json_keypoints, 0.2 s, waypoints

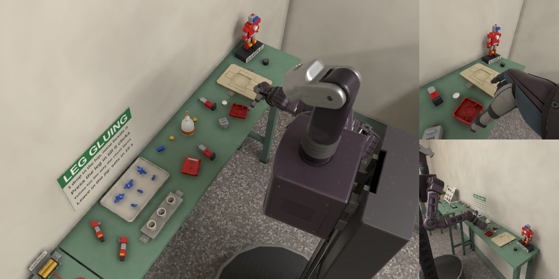R 324 -459 86, 56 8 -82, 15 -99 1, 61, tips 13 -11 103, 13 89 104, 5 37 62, -8 34 56, -18 33 50. Base. Camera 48 513 1228, 24 -53 -81, -91 -42 0
{"arm": {"points": [256.6, -468.7, 184.8, 317.9, -418.9, 85.9, 330.3, -498.7, 86.4], "thumb": [12.7, -10.6, 103.2], "index": [12.7, 88.8, 103.8], "middle": [5.1, 36.8, 62.3], "ring": [-8.2, 33.9, 55.8], "little": [-18.2, 32.7, 50.2]}, "base": [0.0, 0.0, 0.000]}

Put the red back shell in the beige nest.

{"arm": {"points": [256.0, -470.4, 184.3, 317.4, -420.5, 85.5, 329.9, -500.1, 85.9], "thumb": [12.5, -10.3, 103.3], "index": [12.6, 89.0, 104.2], "middle": [5.7, 36.2, 62.0], "ring": [-7.9, 33.7, 56.4], "little": [-18.1, 32.5, 50.7]}, "base": [24.7, 30.7, -0.030]}
